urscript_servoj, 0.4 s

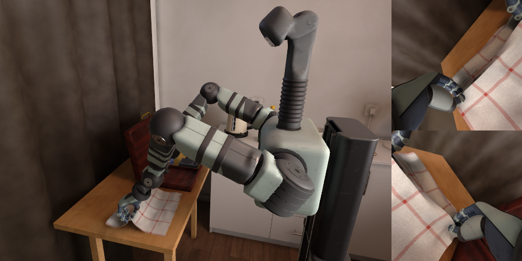R joints 115 17 36 100 31 20 -17, 569 -124 41, 2 0 -100, 100 9 2, 0, tips 14 36 103, 18 48 105, 3 48 104, -11 45 102. L joints 118 2 36 99 40 16 9, 553 75 40, -1 0 -100, -100 -9 1, 2, tips 14 -35 102, 18 -49 104, 3 -51 104, -11 -48 102. Torso joints 719. Base. Camera 147 720 637, 24 -91 -34, -97 -25 1
servoj([2.0151, 0.2984, 0.6367, 1.7428, 0.5444, 0.3445, -0.2949]) # right
rq_move(255) # right
set_thumb([0.014, 0.036, 0.103]) # right
set_index([0.018, 0.048, 0.105]) # right
set_middle([0.003, 0.048, 0.104]) # right
set_ring([-0.011, 0.045, 0.102]) # right
servoj([2.0512, 0.0310, 0.6217, 1.7193, 0.6905, 0.2755, 0.1510]) # left
rq_move(248) # left
set_thumb([0.014, -0.035, 0.102]) # left
set_index([0.018, -0.049, 0.104]) # left
set_middle([0.003, -0.051, 0.104]) # left
set_ring([-0.011, -0.048, 0.102]) # left
set_torso([0.719])
set_base([0.000, 0.000, 0.0000])

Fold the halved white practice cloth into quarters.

servoj([2.1018, 0.3081, 0.6634, 1.7922, 0.6164, 0.2585, -0.2411]) # right
set_thumb([0.014, 0.042, 0.101]) # right
set_index([0.017, 0.043, 0.104]) # right
set_middle([0.003, 0.046, 0.104]) # right
servoj([2.1385, 0.0626, 0.6495, 1.7609, 0.7028, 0.1702, 0.1243]) # left
rq_move(254) # left
set_thumb([0.014, -0.038, 0.101]) # left
set_index([0.017, -0.046, 0.103]) # left
set_ring([-0.011, -0.047, 0.102]) # left
set_base([0.000, 0.000, 0.0002])
